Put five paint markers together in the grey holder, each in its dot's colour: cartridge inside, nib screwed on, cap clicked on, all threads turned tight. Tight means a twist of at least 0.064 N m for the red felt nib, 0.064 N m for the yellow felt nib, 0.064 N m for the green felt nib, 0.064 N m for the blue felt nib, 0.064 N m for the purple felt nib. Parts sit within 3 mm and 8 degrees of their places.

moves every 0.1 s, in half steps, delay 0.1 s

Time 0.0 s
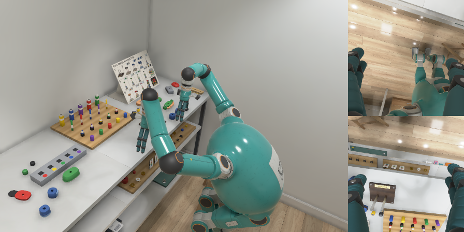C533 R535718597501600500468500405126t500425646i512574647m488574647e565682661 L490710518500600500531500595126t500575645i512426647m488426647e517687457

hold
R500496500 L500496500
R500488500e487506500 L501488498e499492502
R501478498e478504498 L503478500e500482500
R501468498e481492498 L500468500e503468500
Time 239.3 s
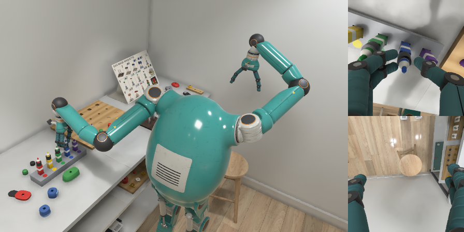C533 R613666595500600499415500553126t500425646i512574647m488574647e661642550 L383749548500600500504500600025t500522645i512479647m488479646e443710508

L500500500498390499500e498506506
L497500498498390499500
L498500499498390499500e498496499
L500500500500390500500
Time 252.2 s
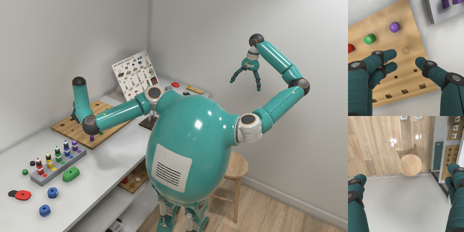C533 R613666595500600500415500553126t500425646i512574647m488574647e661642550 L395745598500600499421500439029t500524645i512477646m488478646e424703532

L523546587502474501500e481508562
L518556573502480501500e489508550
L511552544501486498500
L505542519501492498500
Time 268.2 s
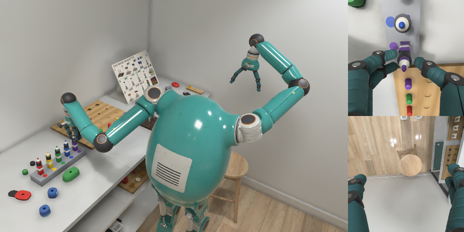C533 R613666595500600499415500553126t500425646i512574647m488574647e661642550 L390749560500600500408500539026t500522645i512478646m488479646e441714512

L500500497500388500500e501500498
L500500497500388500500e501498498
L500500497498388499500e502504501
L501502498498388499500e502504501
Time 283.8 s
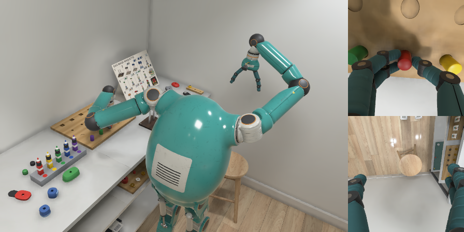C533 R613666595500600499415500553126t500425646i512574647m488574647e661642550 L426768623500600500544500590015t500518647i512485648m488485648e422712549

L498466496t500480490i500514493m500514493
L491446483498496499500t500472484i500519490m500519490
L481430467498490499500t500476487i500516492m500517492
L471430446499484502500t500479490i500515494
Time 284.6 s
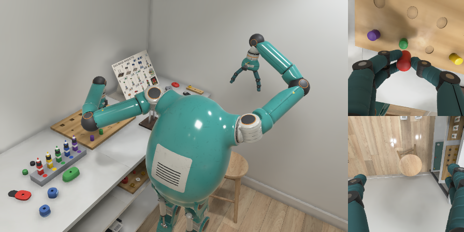C533 R613666595500600499415500553126t500425646i512574647m488574647e661642550 L414745602500600499522501598011t500514645i512486646m488485646e424701531

L450468415497464500500
L449472413497462500500
L449476413497460500500e528486446
L449478413497460500500e529488451
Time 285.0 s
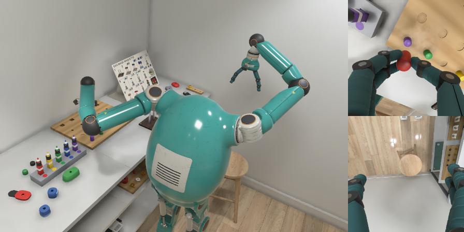C533 R613666595500600500415500553126t500425646i512574647m488574647e661642550 L402737581500600498489502599011t500514645i512486646m488485646e430697517

L447480412497458500500e528484456
L447480412497458500500e526482462
L447482412498458499500
L447484412498458499500
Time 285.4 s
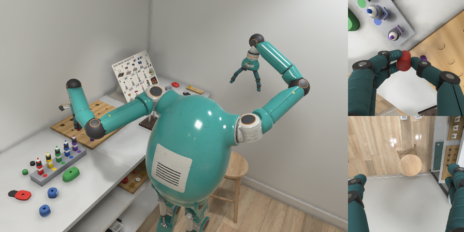C533 R613666595500600499415500553126t500425646i512574647m488574647e661642550 L392734563502600497462503592011t500514645i512486646m488485646e435693508

L447484412497458500500e516490480
L447486412497460500500e510500487
L447488412497462500500e505500494
L446490411497464500500e501496498
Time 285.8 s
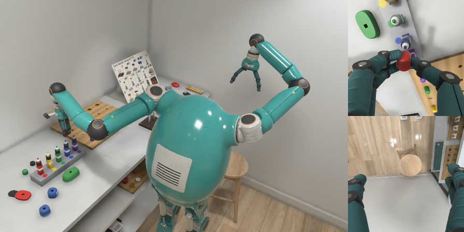C533 R613666595500600500415500553126t500425646i512574647m488574647e661642550 L380730543503600497435505576011t500514645i512486646m488485646e438692505

L447494412497466500500e496494505
L447498412498470499500e491494508
L447502412498472499500e484492513
L449510416499476502500e481490518
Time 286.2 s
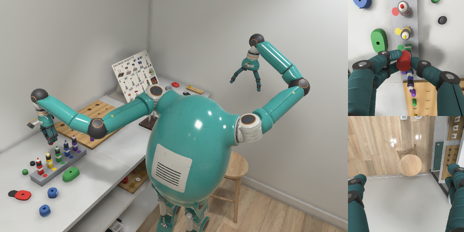C533 R613666595500600500415500553126t500425646i512574647m488574647e661642550 L369730523506600497419506558011t500514645i512486646m488485646e435690507

L453520427499480502500e481488521
L467528451e485496519
L483532473497496500500
L492520491
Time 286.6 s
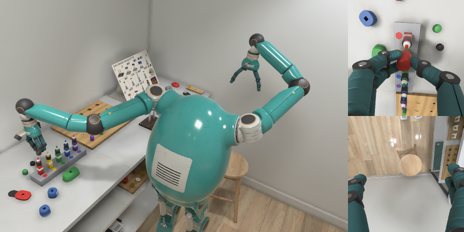C533 R613666595500600500415500553126t500425646i512574647m488574647e661642550 L362735511506600497413507550011t500514645i512486646m488485646e432689511

hold
L499500502
L500500500499502502500
hold
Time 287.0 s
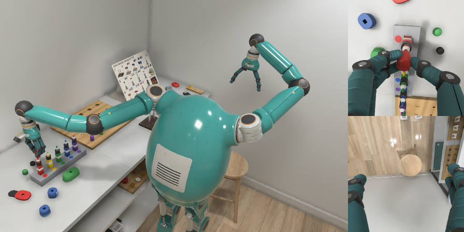C533 R613666595500600499415500553126t500425646i512574647m488574647e661642550 L362736511505600497414506550011t500514645i512486646m488485646e432689511

Lt500477488i500519491m500521490
L500502500
L497506498501498498500
L494512495504498495500
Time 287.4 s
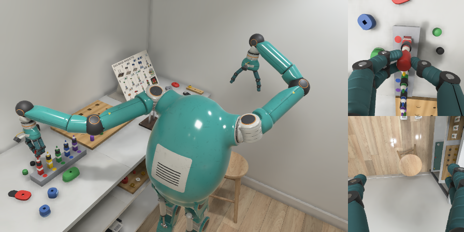C533 R613666595500600500415500553126t500425646i512574647m488574647e661642550 L362737511506600497413507550011t500514645i512486646m488485646e432689511

L495516496
L500520500
L501522498
L500522500
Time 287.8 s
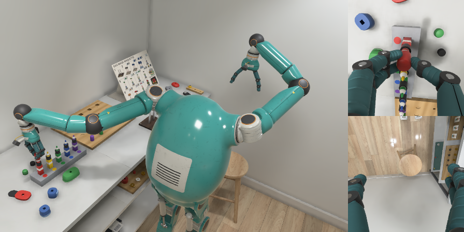C533 R613666595500600500415500553126t500425646i512574647m488574647e661642550 L361741510507600498413507550011t500514645i512486646m488485646e431690513

L500518500
L500516500
L500514500
L500514500
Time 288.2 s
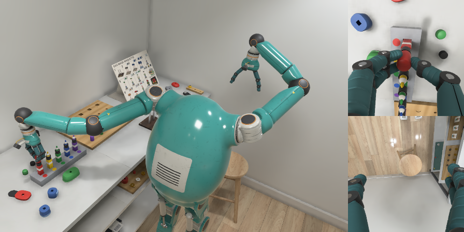C533 R613666595500600499415500553126t500425646i512574647m488574647e661642550 L361744510507600498413507550011t500514645i512487646m488485646e431692513

L500514500
L500516500
L499516502
hold
L500508500
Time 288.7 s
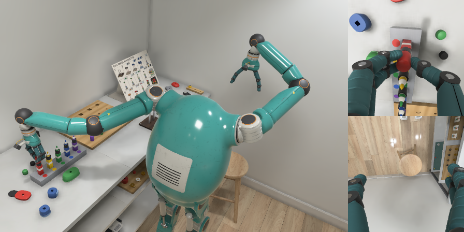C533 R614666595500600500415500553126t500425646i512574647m488574647e661642550 L361745510507600498413507550011t500514644i512486646m488485646e431692513

L500500500
L500496500
L500492500
L500490500
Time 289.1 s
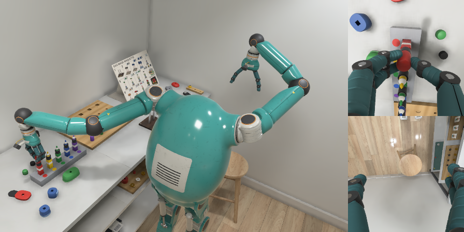C533 R613666595500600500415500553126t500425646i512574647m488574647e661642550 L361744510507600498413507550011t500514644i512486646m488485646e431691513

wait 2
L500500500
Lt500480491i500516493m500519492
L500506500t500484494i500513495m500516494
L500510500t500487495i500510496m500513495
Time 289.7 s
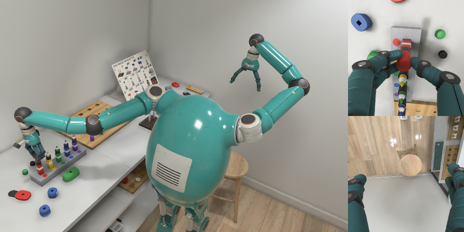C533 R613666595500600499415500553126t500425646i512574647m488574647e661642550 L361744510507600498413507550011t500514645i512486646m488485646e431691513

Lt500489496i500508497m500511496
Lt500490496i500507497m500510496
Lt500491497i500506498m500509497
Lt500492497
Lt500494498i500504499m500506498
Lt500498499i500502499m500502499
Lt500501500i500499500m500499500
L500500500t500502500i500498500m500498500
Lt500503500i500497500m500497500
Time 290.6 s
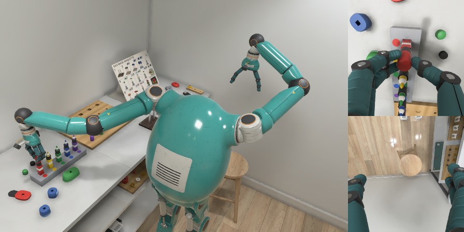C533 R613666595500600500415500553126t500425646i512574647m488574647e661642550 L361744510507600498413507550016t500517645i512484646m488483647e431692513

L500492500t500504500i500496500m500496500
L502480501t500506500i500493500m500494500e499496502
L505462509i500495500m500496500e501492496
L513452523e506490489
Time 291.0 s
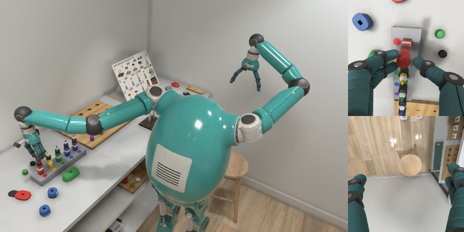C533 R613666595500600499415500553126t500425646i512574647m488574647e661642550 L362740511507600498413507550027t500522645i512479646m488478647e431691513

L526456544e513500480
L540464565t500501500e519512479
L549482580500500500500e520526485
L551496587e516534492
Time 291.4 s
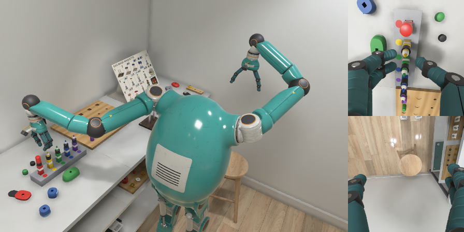C533 R613666595500600499415500553126t500425646i512574647m488574647e661642550 L369732525506600497413507550029t500524645i512478646m488477647e435693508

L553506591e510538500
L553512591502500501500
L551514590e506518502
L554516589e499512507
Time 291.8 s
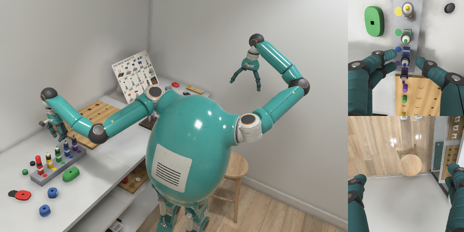C533 R613666595500600499415500553126t500425646i512574647m488574647e661642550 L381734545505600498413505550029t500524645i512478646m488477647e437699508

L553514591e494508511
L551516590503500500500e490504513
L551516587502500501500
L553514588
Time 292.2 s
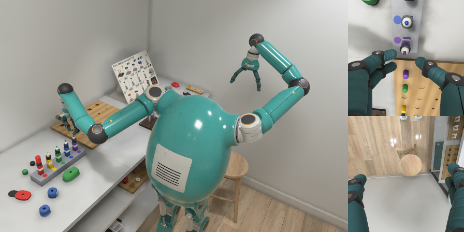C533 R613666595500600500415500553126t500425646i512574647m488574647e661642550 L392738564504600498413504550029t500524645i512478646m488477647e436701511

L551514590e476500530
L551514590502500501500e474496533
L551514590e474510546
L551516590502500501500e473516553
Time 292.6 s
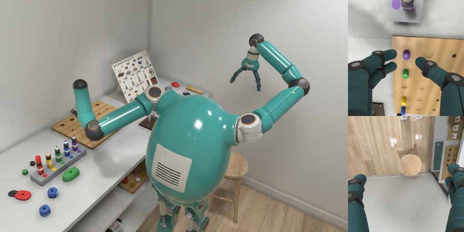C533 R613666595500600500415500553126t500425646i512574647m488574647e661642550 L404741584503600499413503550029t500524645i512478646m488477647e430703520

L551516590e469496552
L550516588502500501500e468492556
L551518587e472508567
L551520587502500501500e474500571
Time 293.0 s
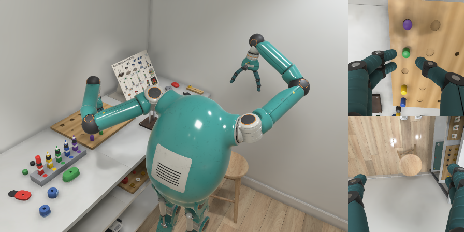C533 R613666595500600500415500553126t500425646i512574647m488574647e661642550 L415745604502600499413502550029t500524645i512478646m488477647e423703533

L550522588e473488573
L551526587502500501500e479498581
L551528587
L548532584502500501500e490500587
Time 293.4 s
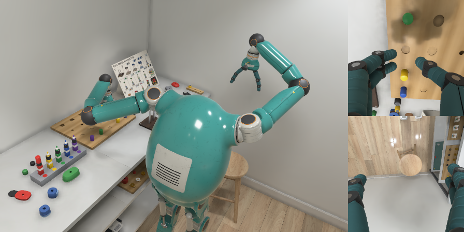C533 R613666595500600500415500553126t500425646i512574647m488574647e661642550 L426750624501600500413501550029t500524645i512478646m488477647e418703551

L545536579e491486579
L540542568502500501500
L528540545
L514536524
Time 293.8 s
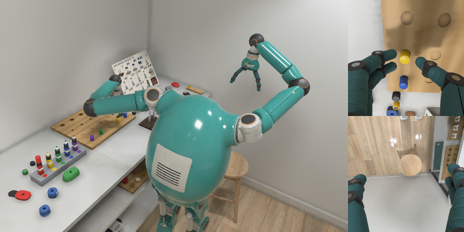C533 R613666595500600500415500553126t500425646i512574647m488574647e661642550 L435759638500600500413500550029t500524645i512478646m488477647e418703566

L505520509
hold
L498500499
hold
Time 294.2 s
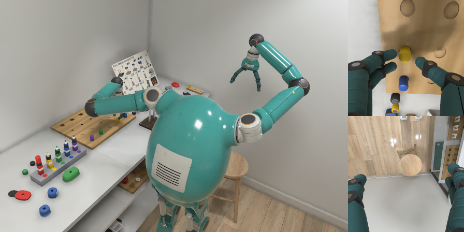C533 R613666595500600500415500553126t500425646i512574647m488574647e661642550 L435762639500600500413500550029t500524645i512478646m488477647e418704567

L500502500
L502514501
L502524501
L502528501
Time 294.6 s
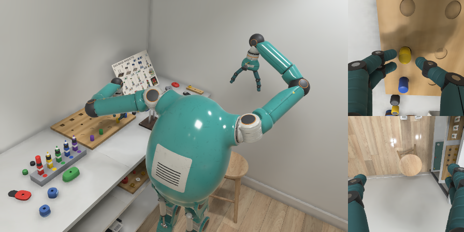C533 R613666595500600500415500553126t500425646i512574647m488574647e661642550 L435765640500600500413500550029t500524645i512478646m488477647e419705567

L500526500
L500514500
L500504500
hold
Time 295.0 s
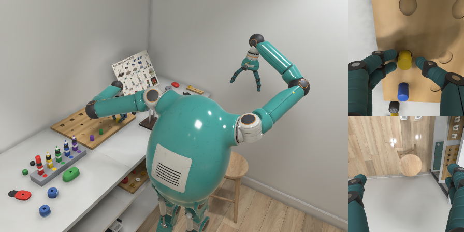C533 R613666595500600500415500553126t500425646i512574647m488574647e661642550 L436768640500600500413500550029t500524645i512478646m488477647e419706567

hold
L500500500t500495500i500504500m500505500
L500502500
Lt500495500i500504500m500505500
Lt500495500i500504500m500505500
Lt500495500i500504500m500505500
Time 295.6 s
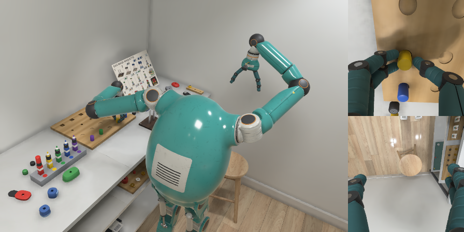C533 R613666595500600500415500553126t500425646i512574647m488574647e661642550 L436768640500600500413500550019t500518645i512482646m488483647e419706567

L500498500t500495500i500504500m500505500
L500484497t500501500i500505500m500501500
L496466492t500495498i500503499m500505498
L484450472t500484493i500510496m500512495
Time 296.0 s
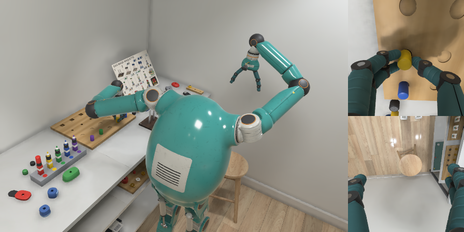C533 R613666595500600499415500553126t500425646i512574647m488574647e661642550 L435765639500600500413500550016t500518646i512485647m488485647e418705566

L471442449t500475488i500515493m500518492
L462446432498500499500t500480490i500513494m500515493
L455452421t500479490i500515494m500518493
L452460416498500499500t500477488i500517493m500520491
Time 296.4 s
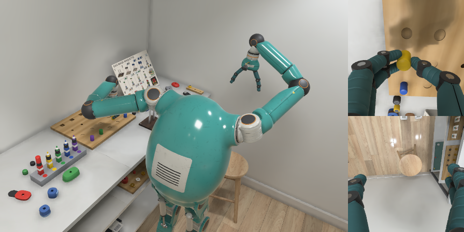C533 R613666595500600499415500553126t500425646i512574647m488574647e661642550 L427753625500600500413500550012t500514645i512486646m488485647e417699551

L450464415i500518492m500521490
L449468413500500497500
L449470410t500479489i500516493m500519491
L449472410498500499500t500484492i500511495m500515494
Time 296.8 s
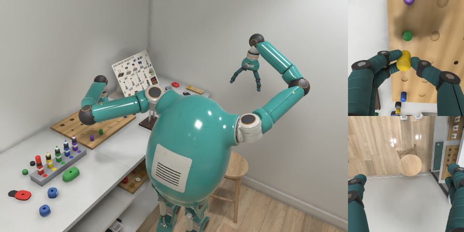C533 R613666595500600499415500553126t500425646i512574647m488574647e661642550 L416745605502600500413501550011t500514645i512486646m488485646e421694532

L449474413e531500432
L447476412498500499500e535516441
L449478410t500482492i500513495m500516494e535502443
L449478410498500499500t500480490i500515494m500518492e532482447
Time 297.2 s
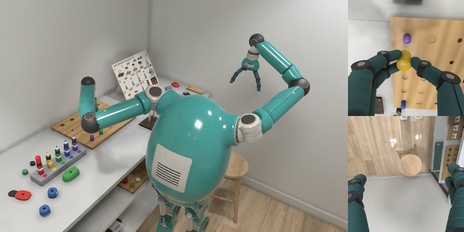C533 R613666595500600499415500553126t500425646i512574647m488574647e661642550 L405739586502600500413502550012t500514645i512486645m488485646e429694517

L449478410500500497500t500481491i500514495m500517493e530478452
L449478410t500484493i500511496m500515494e527486460
L449480410498500499500e525498469
L449482410e520504478
